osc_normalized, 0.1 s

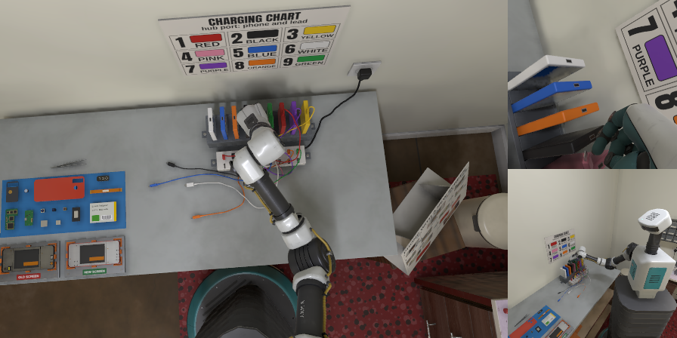R 536 -492 992, 0 -31 -95, 100 -1 0, 9, tips 18 30 107, 18 64 108, 6 44 75, -10 40 66, -22 39 59. Base. Camera 283 -297 2091, 14 -10 -99, -63 -78 -1

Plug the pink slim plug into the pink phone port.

[-0.002, -0.005, -0.016, 0.000, 0.000, 0.000, 0.82, 0.000, 0.000, 0.000, 0.000, 0.000, 0.000, 0.000, 0.000, 0.000, 0.000, 0.000, 0.000, 0.000, 0.000, 0.000, 0.000, 0.000, 0.000]
